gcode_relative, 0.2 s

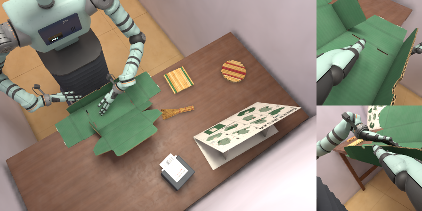R 242 -109 837, -47 81 -36, 87 49 -3, 26, tips 46 87 63, 22 121 81, 3 132 82. L 362 4 810, -65 -46 -61, -72 61 31, 25, tips 47 -88 62, 22 -120 82, 7 -130 84. Base. Camera 959 -75 2051, -29 23 -93, 56 83 3

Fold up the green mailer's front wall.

T1 G91 G1 X-12.8 Y-23.4 Z-14.0 A-1.4 B2.1 C-2.2 S27.2
T1 M100 (middle) 0.6 -1.5 1.4
T2 G91 G1 X0.0 Y0.0 Z0.0 A0.0 B0.0 C0.0 S9.8
T2 M100 (middle) 0.0 0.8 1.4
